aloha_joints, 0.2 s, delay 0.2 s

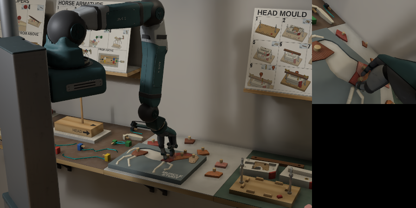R joints -12 81 108 -46 -8, 481 100 42, 2 -8 -100, 95 31 -1, 11, tips 16 29 125, 15 65 126, 6 44 72. Torso joints 968. Camera -473 -1338 820, 50 81 -31, 84 -54 -2
[-0.209, 1.414, 1.888, -0.804, -0.138, 0.11, 0.016, 0.029, 0.125, 0.015, 0.065, 0.126, 0.006, 0.044, 0.072, 0.968]

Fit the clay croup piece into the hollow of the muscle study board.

[-0.177, 1.363, 1.929, -0.794, -0.122, 0.11, 0.016, 0.029, 0.125, 0.015, 0.064, 0.126, 0.006, 0.044, 0.074, 0.968]
